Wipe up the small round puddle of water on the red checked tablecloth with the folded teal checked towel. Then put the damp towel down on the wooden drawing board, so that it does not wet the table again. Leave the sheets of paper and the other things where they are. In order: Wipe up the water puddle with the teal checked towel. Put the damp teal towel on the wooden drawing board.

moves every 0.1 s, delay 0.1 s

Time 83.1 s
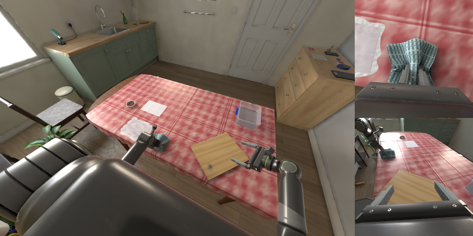C550 R579654320441550564567485573110e580633219 L461691352515591538592500462020e421634265

L505485497
L511470497
L517462499500501500500
L524462501499504500500
L534472505498509499500
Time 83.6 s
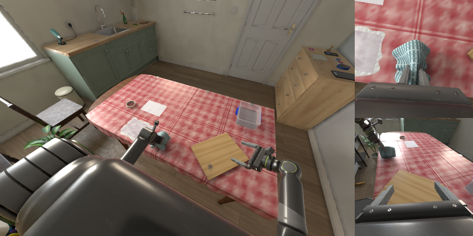C550 R579654320441550564567485573110e580633219 L470675352517592535590499457020e424635268

L544483508498514499500
R500499499 L549491509499517499500
L550496508499519498500
L551497505499519498500
L551497502499519498500
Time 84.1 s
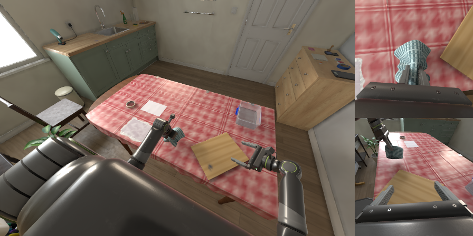C550 R579653320441550564567485573110e580633218 L495672356529592526574496433020e444636279

L551497500499519497500
L550497499500519497500
L549497497501519497500
L548498494501518497500
L548498492501518497500
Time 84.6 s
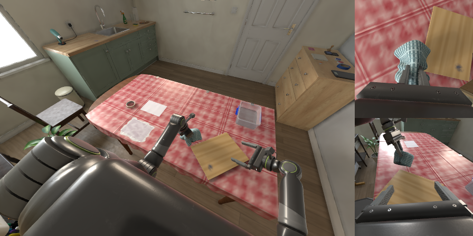C550 R579653320441550564567485573110e580633218 L526671354541590512543493410020e463633285

L547497490501519497500
L546497488502519497500
L544497487502518497500
L538497487502516497500
L530497488502513497500
